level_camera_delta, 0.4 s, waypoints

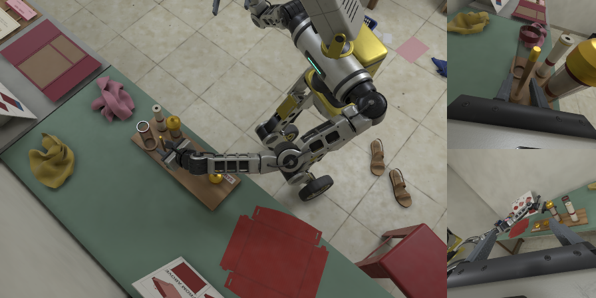R 20 978 982, -16 7 -98, -90 41 18, 110. L -221 1223 568, -65 53 54, 64 1 77, 34. Camera 1333, 0 91 42, 100 0 0

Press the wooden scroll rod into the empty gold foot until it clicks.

R500500500500500500500 L500500500500500500466
